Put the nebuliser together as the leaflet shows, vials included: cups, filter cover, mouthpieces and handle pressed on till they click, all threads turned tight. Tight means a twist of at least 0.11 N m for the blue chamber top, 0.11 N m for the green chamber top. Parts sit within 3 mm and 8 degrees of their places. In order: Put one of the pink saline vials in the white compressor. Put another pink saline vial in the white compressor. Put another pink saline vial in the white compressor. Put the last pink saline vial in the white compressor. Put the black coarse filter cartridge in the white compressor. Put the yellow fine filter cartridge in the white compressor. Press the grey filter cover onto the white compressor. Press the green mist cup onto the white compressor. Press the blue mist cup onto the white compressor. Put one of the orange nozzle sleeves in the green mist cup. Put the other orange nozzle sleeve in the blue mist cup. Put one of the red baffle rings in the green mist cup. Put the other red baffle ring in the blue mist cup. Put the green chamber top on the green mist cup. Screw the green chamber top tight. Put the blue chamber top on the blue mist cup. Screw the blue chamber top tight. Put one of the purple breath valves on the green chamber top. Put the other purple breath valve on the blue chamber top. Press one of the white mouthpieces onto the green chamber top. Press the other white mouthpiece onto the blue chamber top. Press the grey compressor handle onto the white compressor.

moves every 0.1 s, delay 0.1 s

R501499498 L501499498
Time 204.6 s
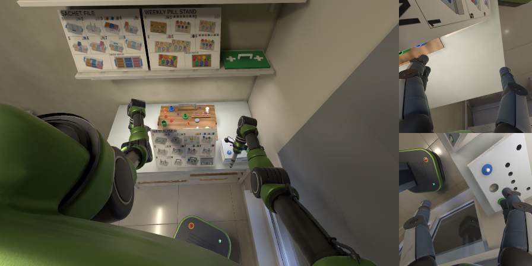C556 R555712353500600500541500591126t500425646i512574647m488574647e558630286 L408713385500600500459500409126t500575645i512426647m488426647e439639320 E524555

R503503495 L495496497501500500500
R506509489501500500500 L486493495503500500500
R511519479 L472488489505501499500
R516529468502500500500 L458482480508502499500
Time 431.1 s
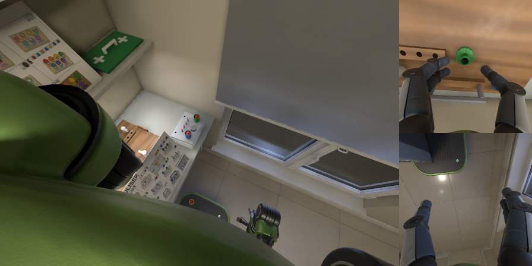C563 R563732237505599510542489590126t500425646i512574647m488574647e535642175 L359728334500600500456500410057t500537645i512463646m488464646e428649293 E525562

L501500500
L501506500
L501513500
L501521499
L501525499
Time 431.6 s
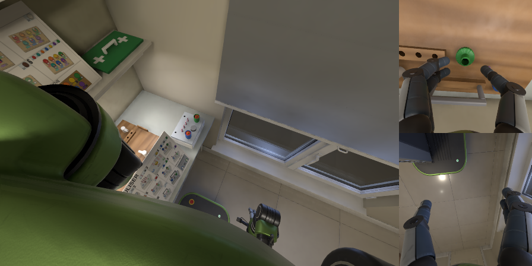C563 R563732237505599510542489590126t500425646i512574647m488574647e535642175 L359730334500600500456500410057t500537645i512463646m488464646e427648294 E525562

L501527499
L500527500
L501523499
L501518499
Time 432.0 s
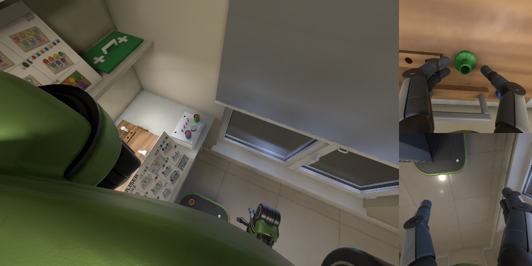C563 R563732237505599510542489590126t500425646i512574647m488574647e535642175 L359739334500600500456500410057t500537645i512463646m488464646e424646297 E525562

L501511499
hold
hold
Lt500496500i500504500m500504500
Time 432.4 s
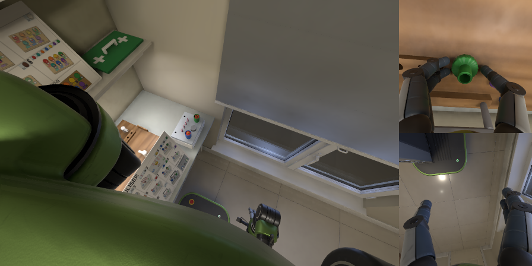C563 R563732237505599510542489590126t500425646i512574647m488574647e535642175 L359743334500600500456500410057t500537645i512463646m488464646e422645299 E525562

Lt500495500i500510500m500505500
Li500505500
Lt500495500i500505500m500505500
Lt500495500i500504500m500505500
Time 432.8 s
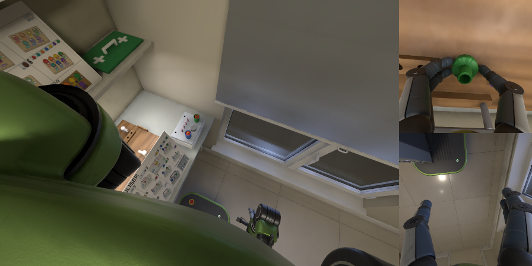C563 R563732237505599510542489590126t500425646i512574647m488574647e535642175 L359743334500600500456500410047t500533645i512470647m488468647e422645299 E525562

Lt500495500m500505500
Lt500498500i500502500m500501500
Lt500495499i500504499m500504499
Lt500494498
Lt500492498i500506499m500506499
hold
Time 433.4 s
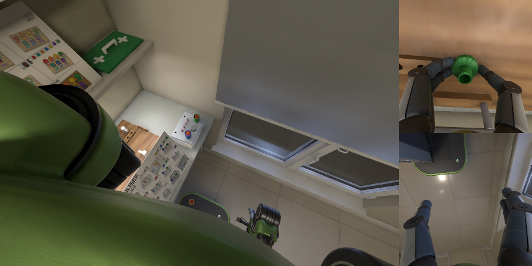C563 R563732237505599510542489590126t500425646i512574647m488574647e535642175 L359743334500600500456500410043t500530645i512471647m488470647e422645299 E525562

Lt500494499
Li500506499
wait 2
L501491500
L502482501
L511474507498500499500
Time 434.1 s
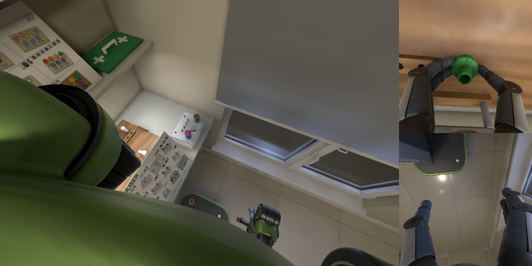C563 R563732237505599510542489590126t500425646i512574647m488574647e535642175 L359741334500600500456500410043t500530645i512471647m488470647e424646298 E525562

L522471514497500498500
L540475525495500496500
L554479536494501496500
L565482544494503496500
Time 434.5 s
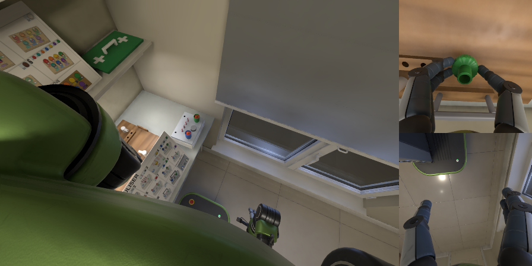C563 R563732237505599510542489590126t500425646i512574647m488574647e535642175 L369733341502600495455497411043t500530645i512471647m488470647e429648299 E525562

L569483548495505497500
L570481550497508497500
L570479550499511497500
L570476550501514498500
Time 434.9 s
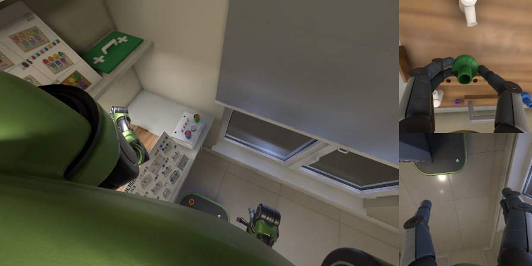C563 R563732237505599510542489590126t500425646i512574647m488574647e535642175 L391727356504599491449494414043t500530645i512471647m488470647e436647304 E525562

L571475548503517498500
L572473545505520499500
L573472542506523499500
L575472538507527501500
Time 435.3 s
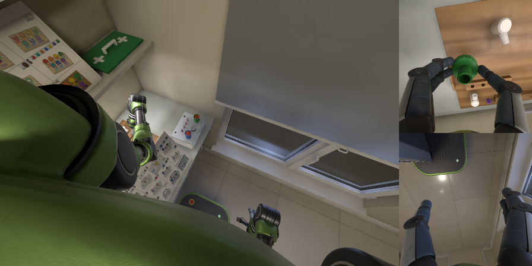C563 R563732237505599510542489590126t500425646i512574647m488574647e535642175 L414719372504600494432498427043t500530645i512471647m488470647e446648306 E525562

L577473534507532502500
L580477529505533503500
L583481525502532503500
L585484522499530503500
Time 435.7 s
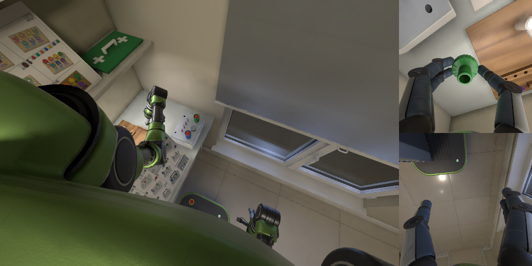C563 R563732237505599510542489590126t500425646i512574647m488574647e535642175 L439711382499600498411498455043t500530645i512471647m488470647e455649305 E525562

L586484519497528502500
L586483516497527500500
L584480515498527499500
L580477513500526498500
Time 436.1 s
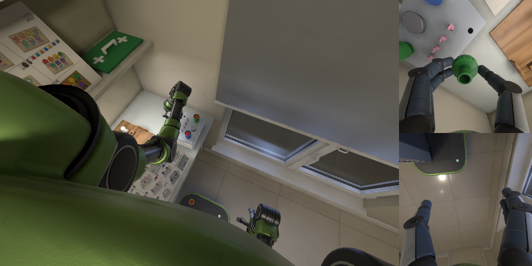C563 R563732237505599510542489590126t500425646i512574647m488574647e534642175 L466706388496600496401496485043t500530645i512471647m488470647e465647309 E525562

L574476513501526498500
L565480511502524497500
L555486510503521497500
L541498506502516497500
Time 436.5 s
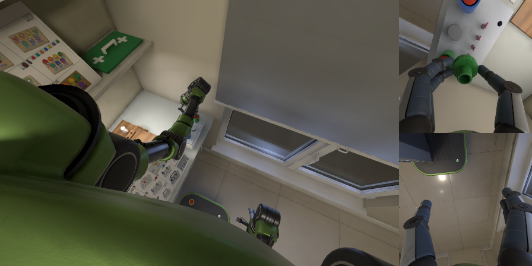C563 R562732237504599510542489590126t500425646i512574647m488574647e534642175 L488700392498600498401498512043t500530645i512471647m488470647e474644311 E525562

L528509504502512498500
L515515502
L507516500
L502512499501501499500
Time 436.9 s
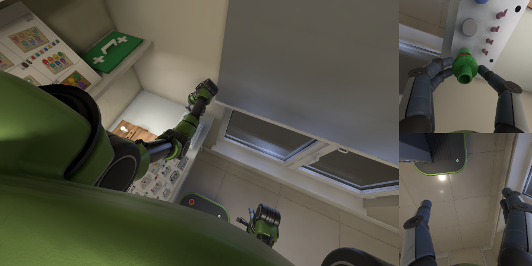C563 R562732237504599510542489590126t500425646i512574647m488574647e534642175 L496703394499600500402499522043t500530645i512471647m488470647e476643312 E525562

hold
hold
hold
hold
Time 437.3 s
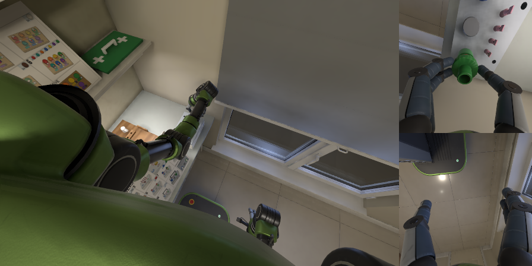C563 R562732237504599510542489590126t500425646i512574647m488574647e534642175 L496705394500600501403500522043t500530645i512471647m488470647e476643311 E525562

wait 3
L499500499
hold
hold
L499499499
hold
hold
L499500499
L499502499499500499500
L499504499498500499500
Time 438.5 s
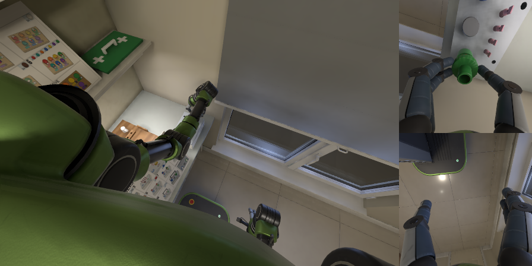C563 R562732237504599510542489590126t500425646i512574647m488574647e534642175 L495706393500600500403500522043t500530645i512471647m488470647e476643311 E525562

L500505499
L500506499
L500506499
L500506499
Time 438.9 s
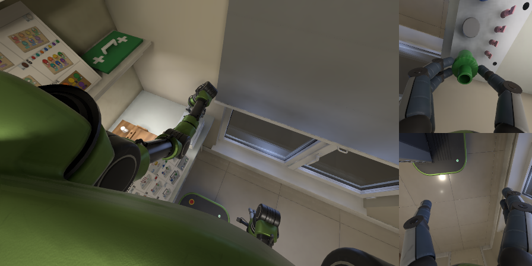C563 R562732237504599510542489590126t500425646i512574647m488574647e534642175 L495708393500600499403501522043t500530645i512471647m488470647e476643312 E525562

L500506499
L499506499
L499505499
L500504500
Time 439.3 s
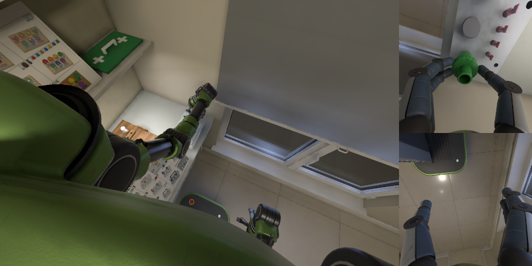C563 R562732237504599510542489590126t500425646i512574647m488574647e534642175 L495710393500600499403501522043t500530645i512471647m488470647e476643313 E525562

L500504499
hold
L500499499
hold
